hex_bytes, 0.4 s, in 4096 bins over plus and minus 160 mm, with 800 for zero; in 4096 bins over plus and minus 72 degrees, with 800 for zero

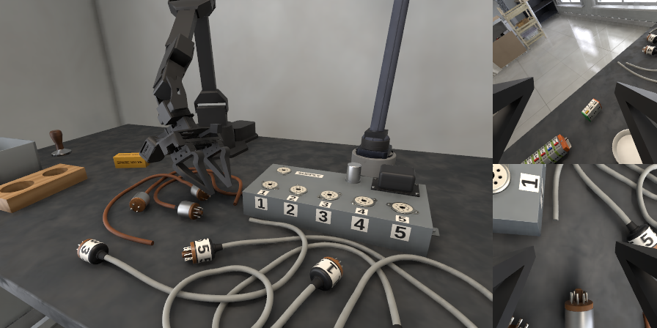R -62 216 452, 42 82 -39, -37 -24 -90, 65. L 547 -15 169, -75 37 -55, -40 42 82, 66. Camera 1087, -2 37 93, 100 5 0

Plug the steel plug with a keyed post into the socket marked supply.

7467FC7E782A8068201B3800800800800800800000
